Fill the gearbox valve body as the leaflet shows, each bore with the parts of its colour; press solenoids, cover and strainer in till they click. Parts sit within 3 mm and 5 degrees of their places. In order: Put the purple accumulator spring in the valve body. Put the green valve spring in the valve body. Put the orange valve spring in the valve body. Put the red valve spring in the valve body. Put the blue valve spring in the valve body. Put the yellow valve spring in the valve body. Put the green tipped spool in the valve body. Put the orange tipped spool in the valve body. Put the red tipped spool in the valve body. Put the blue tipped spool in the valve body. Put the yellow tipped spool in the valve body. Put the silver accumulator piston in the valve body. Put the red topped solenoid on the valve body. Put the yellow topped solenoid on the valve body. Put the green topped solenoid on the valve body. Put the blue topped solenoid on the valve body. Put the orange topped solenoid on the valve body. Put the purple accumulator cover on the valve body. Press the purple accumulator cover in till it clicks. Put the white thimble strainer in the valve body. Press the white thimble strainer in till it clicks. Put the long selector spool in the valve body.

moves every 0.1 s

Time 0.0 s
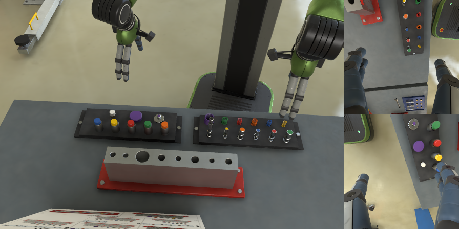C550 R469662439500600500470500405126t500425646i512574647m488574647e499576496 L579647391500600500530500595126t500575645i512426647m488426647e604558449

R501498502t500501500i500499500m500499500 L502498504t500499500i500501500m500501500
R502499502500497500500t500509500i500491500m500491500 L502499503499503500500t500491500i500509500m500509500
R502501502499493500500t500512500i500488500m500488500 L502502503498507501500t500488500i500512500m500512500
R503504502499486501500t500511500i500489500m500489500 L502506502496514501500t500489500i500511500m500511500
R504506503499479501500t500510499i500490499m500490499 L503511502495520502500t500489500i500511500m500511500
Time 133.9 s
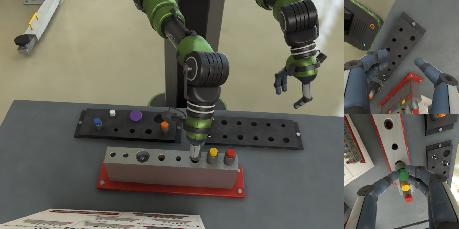C550 R517667361503599512520487597011t500487645i512515647m488516646e487608452 L588667406500600500544500410050t500534646i512467647m488467647e575626508

hold
R499501500
R499502500500500501500
R498502500
R499501500
R499502501
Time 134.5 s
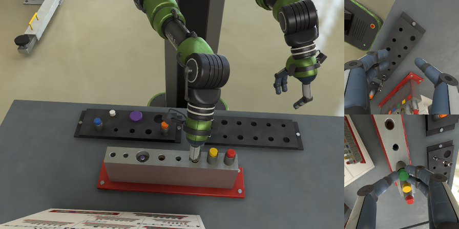C550 R517668361502599512520488597011t500487645i512515647m488516646e487607452 L588667406500600500544500410050t500534646i512467647m488467647e575626508

R499504501
R499507501
R499510501
R500510501
R500510501
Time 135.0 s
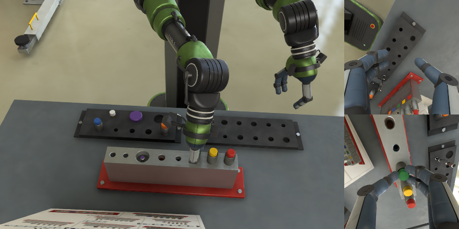C550 R517671361502599512520488597011t500487645i512515647m488516646e487607451 L588667406500600500544500410050t500534646i512467647m488467647e575626508

R499510502
R499511501
hold
hold
hold
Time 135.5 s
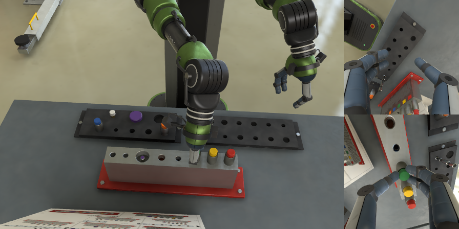C550 R517671361502599512520487597011t500488645i512516646m488517646e487606450 L587667407500600500544500410050t500534646i512467647m488467647e575626507

R499505502t500509497i500491498m500492498
R499501502t500503499i500497499m500497499
R500500502t500499500i500501500m500501500
R500499502t500498500i500502500m500502500
Rt500496500i500503500m500503500
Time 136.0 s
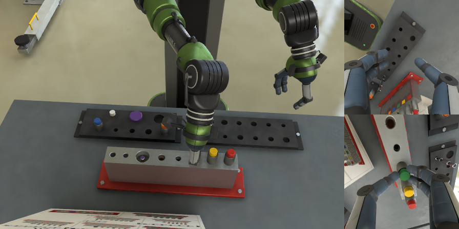C550 R517671361502599513520487597014t500487645i512518647m488519646e487607451 L588667406500600500544500410050t500534646i512467647m488467647e575626507

Rt500495500i500504500m500504500
Rt500489500i500506500m500506500
Rt500492501i500504500m500503500
R499499501i500502500m500501500
hold
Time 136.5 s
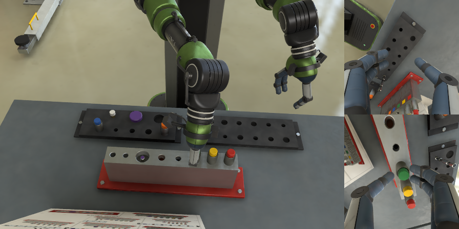C550 R517671361502599512520488597030t500477646i512524647m488523646e487607451 L588667406500600500544500410050t500534646i512467647m488467647e575626508

Rt500499500
hold
R498499502
hold
hold
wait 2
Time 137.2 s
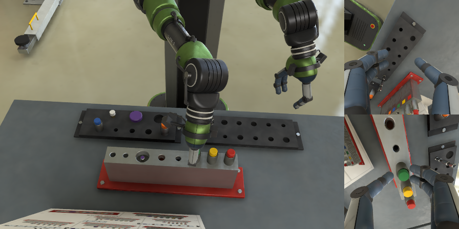C550 R517671361502599512520488597030t500476645i512524647m488523646e487607451 L588667406500600500544500410050t500534646i512467647m488467647e575626508

R499488501
R496479503
R482476512500501500500
R464483523500503500500
R449495532500504500500
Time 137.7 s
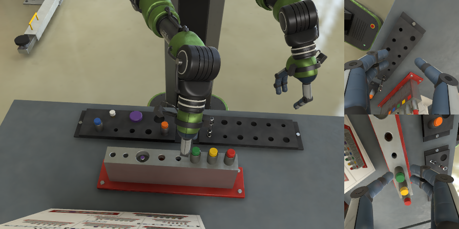C550 R510665365502599512522488597030t500476645i512524647m488523646e484610455 L588667406500600500544500410050t500534646i512467647m488467647e575626508

R443505536500505500500
R441513537500505500500
R442517536500506500500
R442519535500506500500
R443520535500507500500
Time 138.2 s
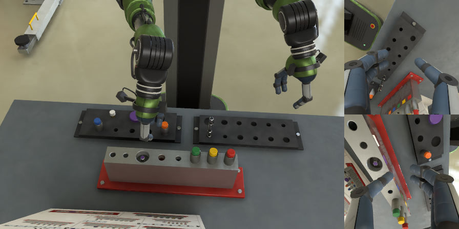C550 R486670379503599511529488595030t500476645i512524647m488523646e472621472 L587667406500600500544500410050t500534646i512467647m488467647e575626507

R443521536500507500500
R444522536500507500500
R444523536499506501500
R444523535499506501500
R445524535499506501500
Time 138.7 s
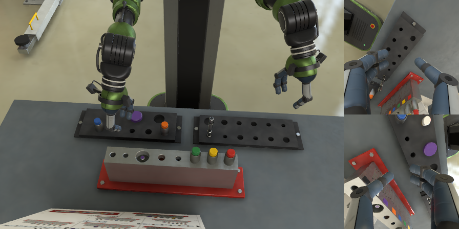C550 R462680393505599510538489592030t500476645i512524647m488523646e466625489 L587667406500600500544500410050t500534646i512467647m488467647e575626507

R445524534500506500500
R447525533500505500500
R451525531500504500500
R463524525500503501500
R475520517
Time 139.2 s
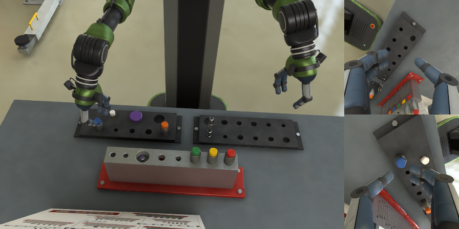C550 R442690405506599510544489589030t500476645i512524647m488523646e464626500 L587667406500600500544500410050t500534646i512467647m488467647e575626507

R487513509
hold
hold
hold
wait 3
R502499500
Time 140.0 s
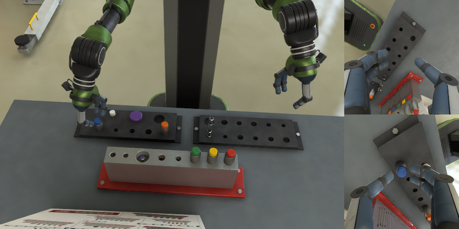C550 R440693407505599510544489589030t500476645i512524647m488523646e464627501 L587667406500600500544500410050t500534646i512467647m488467647e575626507

hold
hold
hold
hold
R500504501499500500500t500505500i500495500m500496500
R500509501
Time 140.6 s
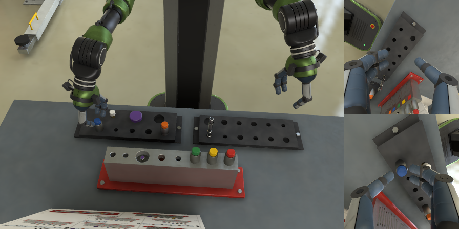C550 R440693406505599509544490589027t500478645i512522647m488522646e464627501 L587667406500600500544500410050t500534646i512467647m488467647e575626507

R500511501t500505500i500495500m500496500
R500510501t500505500i500495500m500496500
R500506500t500505500i500495500m500496500
Rt500505500i500495500m500496500
Rt500505500i500495500m500496500
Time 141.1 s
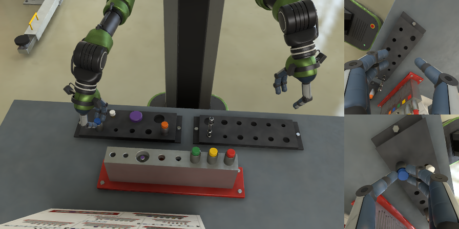C550 R440696406505599509544490589014t500485646i512515647m488516647e464627500 L587667406500600500544500410050t500534646i512467647m488467647e575626507

Rt500499500i500499500m500495500
Rt500503499i500497499m500498500
Rt500508496i500493497m500495498
Rt500513495i500491496m500493497
Rt500510496i500493497m500495497
R500494501m500495498
R500483501i500492498m500494498
R508470496
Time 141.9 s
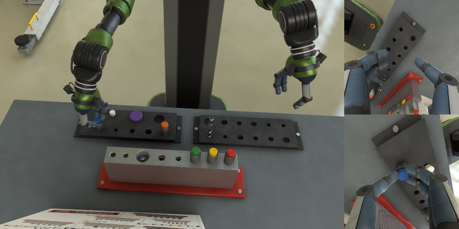C550 R440695406505599509544490589012t500486645i512515647m488515646e464627501 L587667406500600500544500410050t500534646i512467647m488467647e575626507

R522460486500498500500
R537457476500497500500i500492497
R546459468500495500500t500510496i500491496m500492497
R551463465501494500500t500512496i500490496m500491497
R553467464501494499500t500512495i500489496
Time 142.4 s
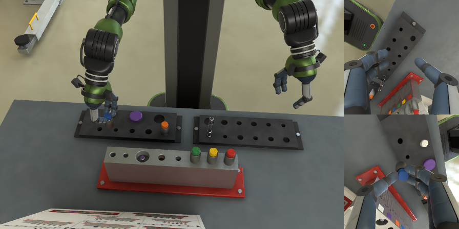C550 R454679397504599509540490591011t500486645i512515647m488515646e464626494 L587667406500600500544500410050t500534646i512467647m488467647e575626507

R555470463501493499500
R556471463501493499500
R556473463500492500500
R556474462500493499500
R557477462500493499500
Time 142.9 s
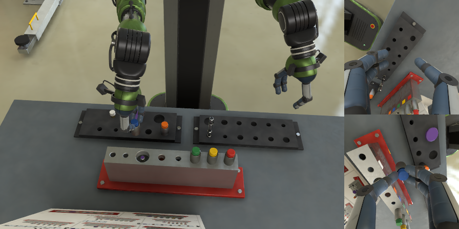C550 R477668381503599511530489595011t500486645i512515647m488515646e469622477 L587667406500600500544500410050t500534646i512467647m488467647e575626507

R558480461501493499500
R557486461501493499500
R556492462500494500500
R547501468500496500500
R534510478499497500500
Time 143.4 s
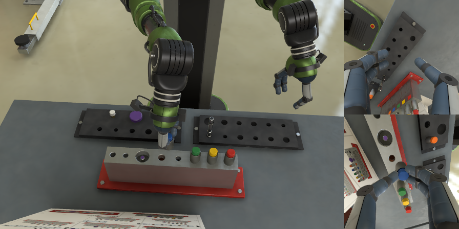C550 R501663365502599513522487597011t500486645i512515647m488515646e479613458 L588667406500600500544500410050t500534646i512467647m488467647e575626508

R519513489
R507510496499499499500
hold
hold
hold
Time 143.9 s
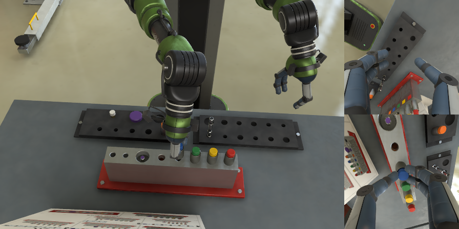C550 R506667362502599512520487597011t500486645i512515647m488515646e481611455 L588667406500600500544500410050t500534646i512467647m488467647e575626508

hold
R500500500500500501500
R500502500
R500503500
R499505501
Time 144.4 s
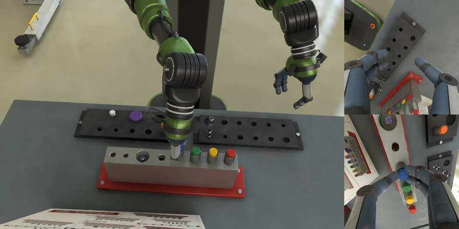C550 R506668362502599512520488597011t500486645i512515647m488515646e481611454 L588667406500600500544500410050t500534646i512467647m488467647e575626508

R499507501
R499509501
R499511501
R500510501t500511496m500490496
R500508501
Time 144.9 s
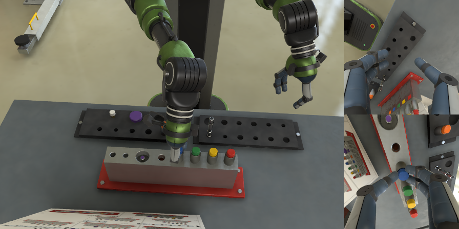C550 R506671362502599512520488597011t500487645i512515647m488515646e482610454 L588667407500600500544500410050t500534646i512467647m488467647e575626508

R500510502
hold
Rt500512495i500489496m500491497
hold
hold
hold
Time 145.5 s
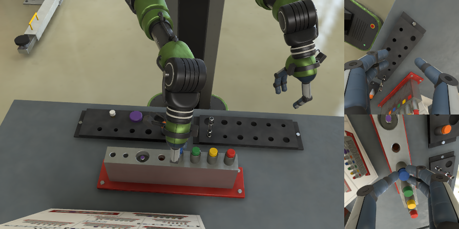C550 R506671362502599513520487597011t500487644i512516646m488516646e482610454 L587667407500600500544500410050t500534646i512467647m488467647e575626507

R500504502t500506498i500494499m500495499
R500500502t500499500i500499500m500499500
R500498502t500498500i500501500m500501500
Rt500497500i500503500m500503500
R500497502t500496500i500504500m500504500
Rt500492501i500506500m500507500
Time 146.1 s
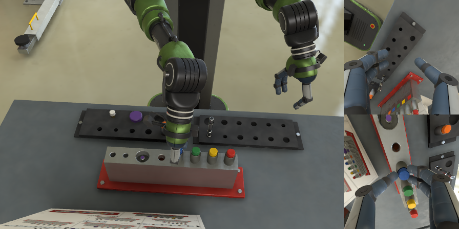C550 R506671362502599512520487597017t500484644i512519647m488519646e482611454 L588667406500600500544500410050t500534646i512467647m488467647e575626507

Rm500504500
Rt500494501i500502500
hold
hold
hold
hold
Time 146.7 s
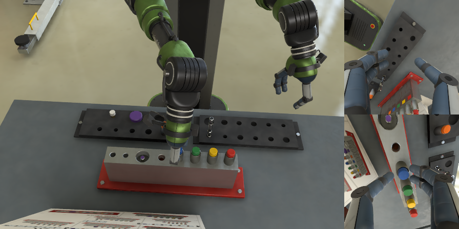C550 R506671362502599512520488597029t500477646i512523647m488523646e481610454 L588667406500600500544500410050t500534646i512467647m488467647e575626508

R499500502
hold
hold
R499499501
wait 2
R499489501t500499500i500501500m500501500
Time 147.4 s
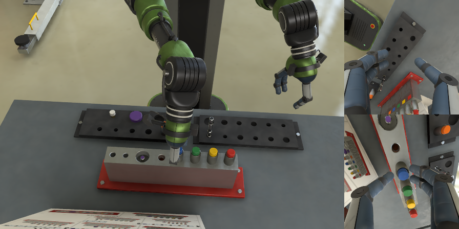C550 R506671362502599512520488597029t500476646i512523647m488523646e481611455 L588667406500600500544500410050t500534646i512467647m488467647e575626508

R499480504
R496474516500502500500
R492477532500504500500
R488493546500506500500
R486510554499507500500
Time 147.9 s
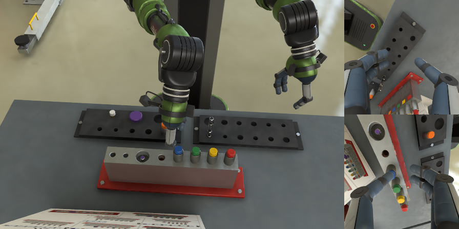C550 R504663370502599512524488596031t500476646i512524647m488524646e479615462 L588667406500600500544500410050t500534646i512467647m488467647e575626508

R486526557500507500500
R486534555500508500500
R487539552500508500500
R488542550499508500500
R489544546499507500500
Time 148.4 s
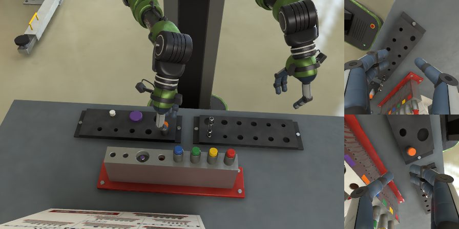C550 R497679394504599510535489593031t500476646i512524647m488524647e473624484 L587667406500600500544500410050t500534646i512467647m488467647e575626507

R490544541499506500500
R492538529
R495530518500502500500
R498518508
hold
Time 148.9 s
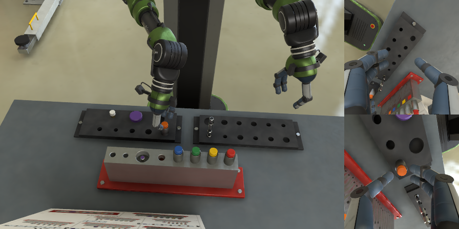C550 R495692403504599510539490591031t500476646i512524647m488524647e469626494 L587667406500600500544500410050t500534646i512467647m488467647e575626507

hold
hold
hold
R500505501500501500500t500505500i500495500m500495500
R500510500
R500512500t500505500i500495500
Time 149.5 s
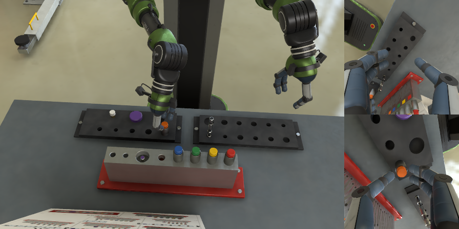C550 R495694403504599510540490591025t500479646i512521647m488521647e469626494 L587667406500600500544500410050t500534646i512467647m488467647e575626507

R500510500t500505500i500495500m500495500
R500506501t500505500i500495500m500495500
R500503501t500505500i500495500m500495500
Rt500505500i500495500m500495500
Rt500501500i500499500m500498500
Rt500505497i500496498m500497498
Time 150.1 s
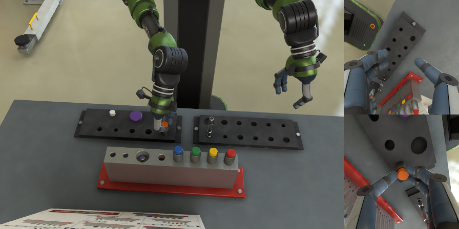C550 R495696403504599510540490591014t500484646i512515647m488515647e469626493 L587667406500600500544500410050t500534646i512467647m488467647e575626507

Rt500510495i500492496m500493497
Rt500514494i500489496m500491496
Rm500491497
R500494501t500512495
R500486501
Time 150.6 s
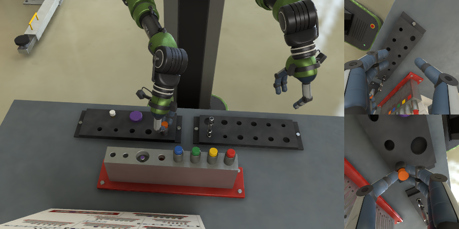C550 R495696403504599510540489591011t500486645i512515647m488514646e469626493 L587667406500600500544500410050t500534646i512467647m488467647e575626507

R499473496500499499500
R499460487500498499500
R499452475500496499500
R498450465500494500500
R498453457501493500500
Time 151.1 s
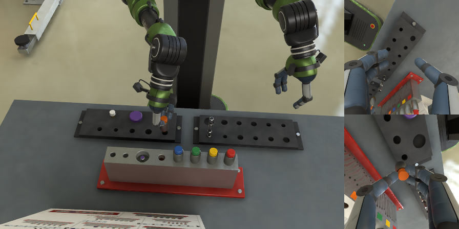C550 R495682396505599510537489592011t500486645i512515647m488514646e470625489 L587667406500600500544500410050t500534646i512467647m488467647e575626507

R498456453501492500500
R498459450501492500500
R498462448501491500500
R497470447501492500500
R498481448500493500500
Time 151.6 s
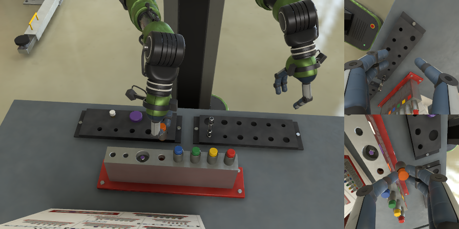C550 R494665375503599512525487596011t500486645i512515647m488514646e475619468 L587667406500600500544500410050t500534646i512467647m488467647e575626507

R498495457500495500500
R499507471
R499512486500498499500
hold
hold
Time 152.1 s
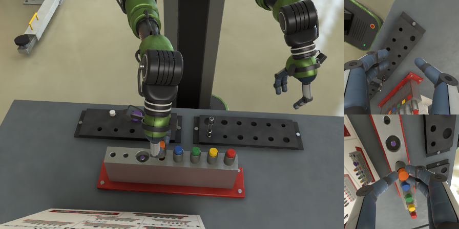C550 R494667363503599513521486597011t500486645i512515647m488514646e476613457 L588667406500600500544500410050t500534646i512467647m488467647e575626508

R499500501499500500500
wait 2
R500499501
hold
R500499501
R501500501
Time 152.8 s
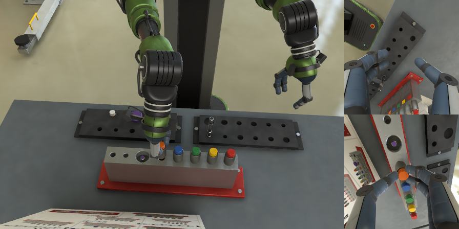C550 R494667363503599513521487597011t500486645i512515647m488514646e476613457 L588667406500600500544500410050t500534646i512467647m488467647e575626508

R501502501
R501504501t500510496i500489495m500490496
R500506501
R500509501
R499510501
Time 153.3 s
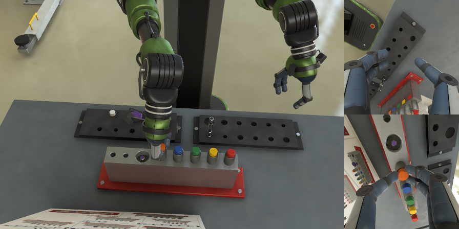C550 R495670363503599513521487597011t500486645i512515646m488514646e476613457 L588667406500600500544500410050t500534646i512467647m488467647e575626508

R499510501
R500509501
R500509501
R500509501
R499509501
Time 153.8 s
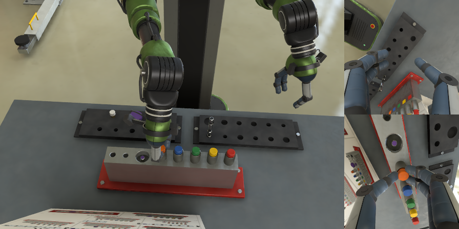C550 R494671363503599512520487597011t500486644i512515646m488514646e476613456 L588667407500600500544500410050t500534646i512467647m488467647e575626507

Rt500512495i500490497m500491497
hold
hold
R500504502500500501500t500505498i500494499m500495499
R500500502t500499500i500499500m500499500
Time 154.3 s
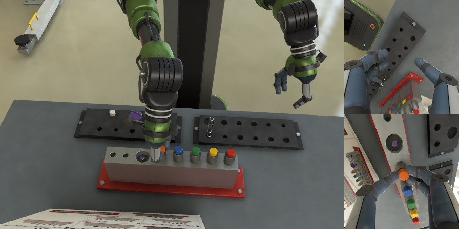C550 R494671362503599513520487597012t500487644i512516646m488515646e476612456 L587667407500600500544500410050t500534646i512467647m488467647e575626507

R500498502t500498500i500501500m500501500
R500497502500500500500t500497500i500503500m500503500
Rt500496500i500504500m500504500
Rt500493501i500506500m500506500
Rt500493501
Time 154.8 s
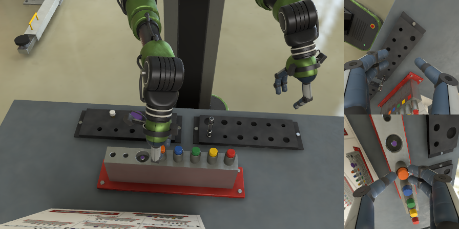C550 R495671363503599513520487597023t500480645i512521646m488520646e476613457 L588667406500600500544500410050t500534646i512467647m488467647e575626508

Ri500503500
hold
Rt500498500
R500493501t500491500i500508500m500509500
R500482501t500486500i500513500m500514500
R495476512499501500500
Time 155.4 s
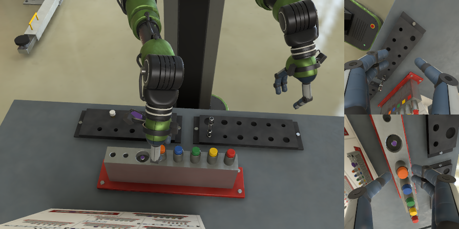C550 R495669363503599513520487597041t500470645i512529646m488529646e476613457 L587667406500600500544500410050t500534646i512467647m488467647e575626508

R487478530499502500500
R480492549498504501500
R476508559498505501500
R474522562498506501500
R474531561498506501500
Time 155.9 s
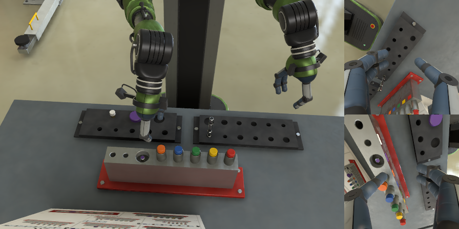C550 R488666377502599510525490596056t500463645i512536646m488536646e472622475 L588667406500600500544500410050t500534646i512467647m488467647e575626508

R475536559497506501500
R476539559497506501500
R477541557497507501500
R477542556497507501500
R478544554497506501500
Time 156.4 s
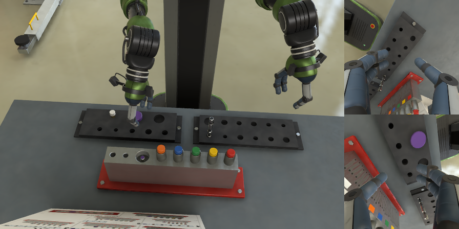C550 R477683403502600505535494594056t500463645i512536646m488536646e465627502 L587667406500600500544500410050t500534646i512467647m488467647e575626507

R480545551497505501500
R484542542498504501500
R489537529
R494527516
R497515507
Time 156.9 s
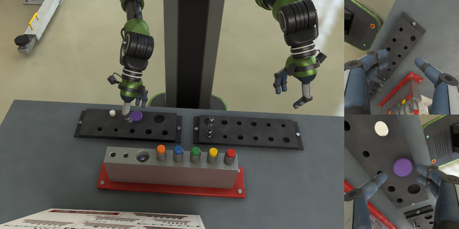C550 R470699419501600503540497592056t500463645i512536646m488536646e463626517 L587667406500600500544500410050t500534646i512467647m488467647e575626507

hold
hold
hold
R500504501499500500500t500504500i500496500m500496500
R500508501t500505500i500495500
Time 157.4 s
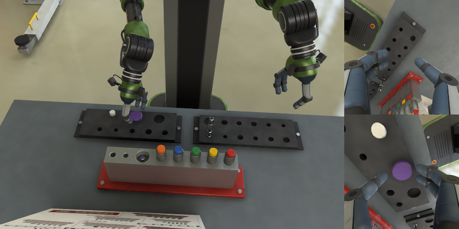C550 R470702419501600502540498592053t500464645i512535646m488535646e463626517 L587667406500600500544500410050t500534646i512467647m488467647e575626507

R500510501m500495500
R500508501t500504500i500495500m500496500
R500505501t500504500i500495500m500496500
R500503501t500504500i500495500m500496500
Rt500504500i500495500m500496500
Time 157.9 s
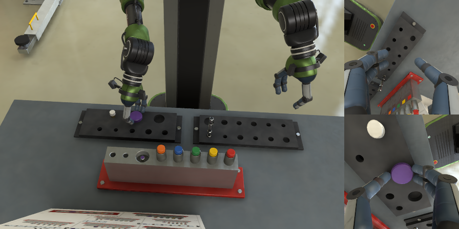C550 R470705419501600502540498592041t500470645i512528646m488529646e463626517 L587667406500600500544500410050t500534646i512467647m488467647e575626507

Rt500504500i500495500m500496500
Rt500499500i500501500m500496500
Rt500499500i500501500m500500501
Rt500505499i500496499m500498500
Rt500510498i500492498m500494499
R500500501t500514496i500489497m500490497
R500499501
R500493499i500489498
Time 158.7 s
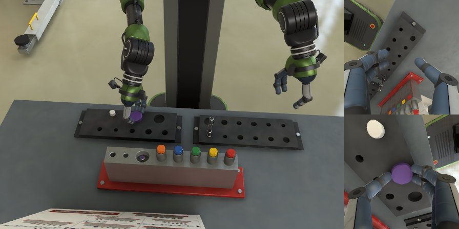C550 R470705419501600502540498592036t500473644i512526646m488526646e463626517 L587667406500600500544500410050t500534646i512467647m488467647e575626507

R501484496t500512497m500490497
R503472485500499500500
R506462469500497500500i500489497
R509456455500495500500
R510455446500494500500
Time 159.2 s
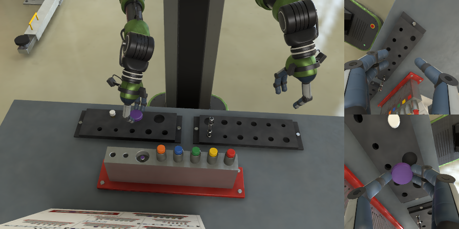C550 R471696413501600502538498592036t500473645i512526647m488526646e464626511 L587667407500600500544500410050t500534646i512467647m488467647e575626507

R511457442500493500500
R512460440500492500500
R512463439500492500500
R512465437500492500500
R512471436500493500500
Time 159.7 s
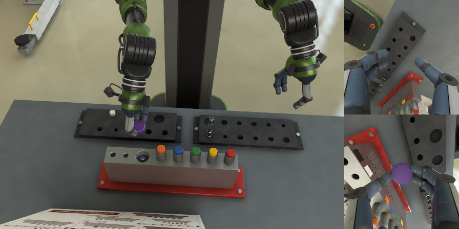C550 R477678386501600502527498596036t500473645i512526646m488526646e468625487 L587667406500600500544500410050t500534646i512467647m488467647e575626507

R512480436499494500500
R511493445499495500500
R508506461
R504512479499498500500
hold
